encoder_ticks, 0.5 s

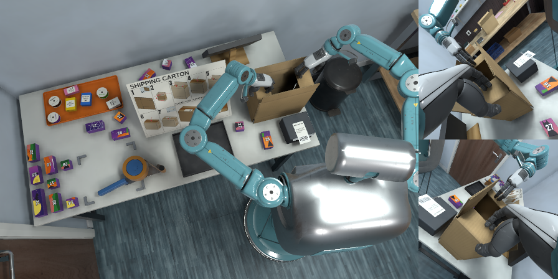R joints 120 12 -119 58 -24 67 107, 558 -28 1048, 0 1 -100, -20 98 0, 49, tips 15 15 124, 21 78 126, 5 80 126. L joints 105 53 -86 99 116 -67 -36, 494 183 1048, 0 0 -100, -20 98 -1, 48, tips 15 -15 124, 21 -78 125, 4 -80 125. Torso joints 276. Base. Camera -47 440 2226, 30 -2 -96, -11 -99 -1
3411,2189,692,2711,1778,2811,3264,49,15,15,124,21,78,126,5,80,126,3248,2656,1065,3169,3372,1284,1640,48,15,-15,124,21,-78,125,4,-80,125,276,0,0,2048

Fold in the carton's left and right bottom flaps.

3369,2218,682,2724,1760,2790,3225,49,15,15,124,21,79,126,4,80,125,3192,2700,1059,3187,3351,1312,1594,49,15,-16,124,21,-78,125,4,-80,126,275,0,0,2048
